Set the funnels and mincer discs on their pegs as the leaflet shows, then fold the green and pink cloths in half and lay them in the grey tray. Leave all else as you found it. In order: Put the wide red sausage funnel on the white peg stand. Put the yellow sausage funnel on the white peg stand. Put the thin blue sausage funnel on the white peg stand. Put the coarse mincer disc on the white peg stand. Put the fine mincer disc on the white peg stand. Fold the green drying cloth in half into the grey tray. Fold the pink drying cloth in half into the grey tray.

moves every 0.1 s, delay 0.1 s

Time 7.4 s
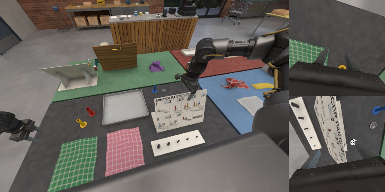C551 R567626354500600500477500597110e611536326 L326666299500600500476500597053e346576242 E486550

B500500433
L499500499 B500500441
B500500454
R499499500 L499500499 B500500467
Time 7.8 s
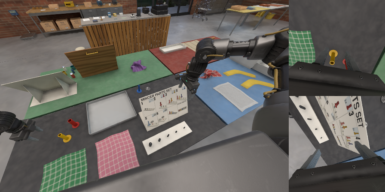C551 R567626354500600500477500597110e613536325 L326666299500600500477500597053e346576244 E486550

R498499500 B500500483
R497499500 L498501498 B498500489
R497499500 L497501497500499500500 B493500480
L500500499 B487500461
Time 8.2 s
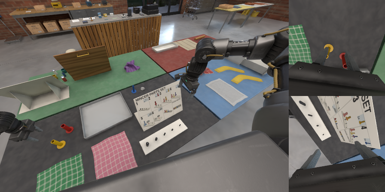C551 R567626354500600500477500597110e614536324 L326667298500600500477500597053e347576246 E486550

R504500498 L503497500 B483501448
B483501446
B485501454
B491500472
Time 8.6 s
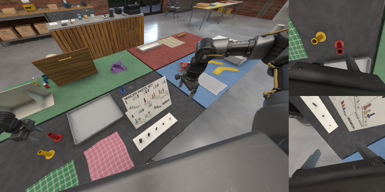C551 R567626354500600500477500597110e611536326 L325666299500600500476500597053e345576245 E486550

R494499501
L494505499
R495500502
hold
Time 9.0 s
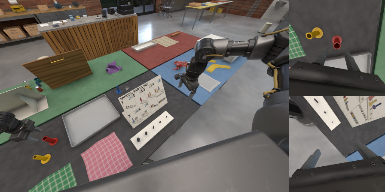C551 R567626354500600500477500597110e616536323 L326667298500600499476501597053e348576247 E486550

hold
hold
hold
hold
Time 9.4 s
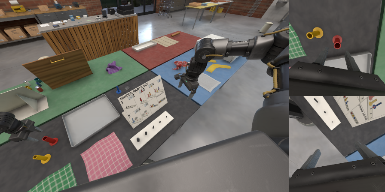C551 R567626355500600500477500597110e613536324 L325666298500600500476500597053e346576247 E486550

hold
hold
hold
L501506499
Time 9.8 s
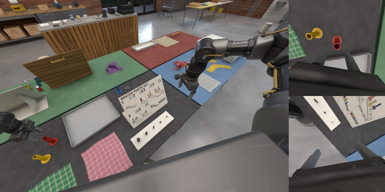C551 R567626354500600500477500597110e615536323 L326667298500600500476500597053e347576246 E486550

L501515500
L500527500
L500534501
L501539499
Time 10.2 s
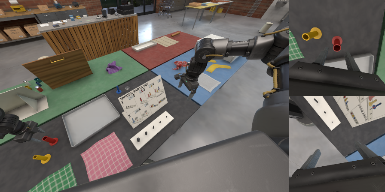C551 R567626354500600500477500597110e614536323 L325674298500600499476501597053e348579248 E486550

L502537500
L501531500
L501523500
L500512500
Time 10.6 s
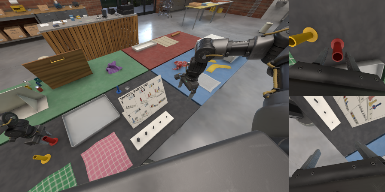C551 R567626354500600500477500597110e614536323 L326687298500600499476501597053e353587253 E486550

hold
hold
hold
hold
hold
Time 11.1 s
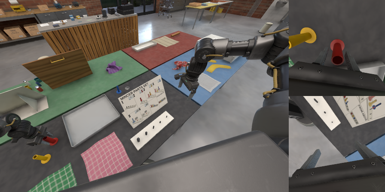C551 R567626354500600500477500597110e614536323 L326689298500600500476500597053e354589254 E486550

L500500500500500500469
hold
hold
hold
hold
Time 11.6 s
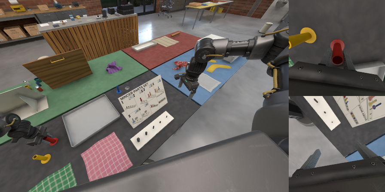C551 R567626354500600500477500597110e614536323 L326689298500600500476500597028e354589254 E486550

hold
L500495500500500500494
L500487500
L505475500
